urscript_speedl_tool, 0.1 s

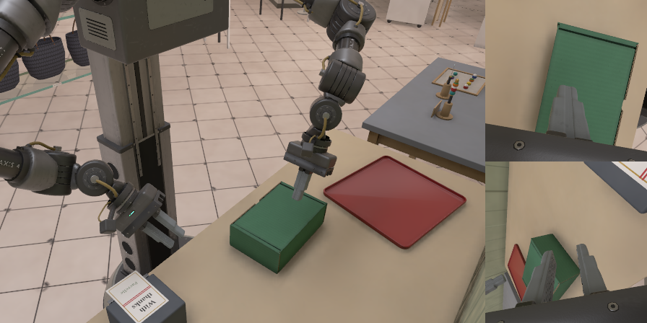R -127 645 620, 75 65 -15, -67 73 -14, 26. L 157 626 752, -23 93 -30, -79 0 61, 0. Base. Camera 792, 2 58 82, 100 -4 0

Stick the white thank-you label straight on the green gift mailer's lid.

speedl(in_tool([0.081, 0.130, -0.176, 0.44, -0.02, 0.49]), a=5) # right
rq_move(194) # right
speedl(in_tool([0.000, 0.000, 0.000, 0.00, 0.00, 0.00]), a=5) # left
rq_move(255) # left
set_base([0.000, 0.000, 0.00])
